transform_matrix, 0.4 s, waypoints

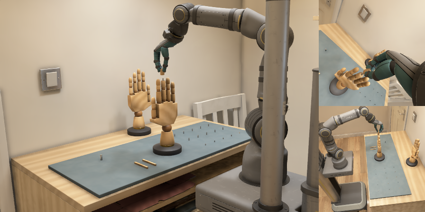R 459 43 327, -1 0 -100, 100 -1 -1, 6, tips 13 30 105, 20 48 106, 5 49 105. Base. Camera -518 925 474, 73 -65 -21, -67 -75 -3
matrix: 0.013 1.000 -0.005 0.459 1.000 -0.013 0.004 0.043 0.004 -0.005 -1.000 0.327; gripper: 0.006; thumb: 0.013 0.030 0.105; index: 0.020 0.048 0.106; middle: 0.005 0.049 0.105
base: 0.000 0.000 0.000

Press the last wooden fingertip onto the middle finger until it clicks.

matrix: 0.013 0.999 0.031 0.458 1.000 -0.013 -0.003 0.042 -0.002 0.031 -1.000 0.315; gripper: 0.000; thumb: 0.015 0.040 0.102; index: 0.019 0.042 0.104; middle: 0.005 0.045 0.103
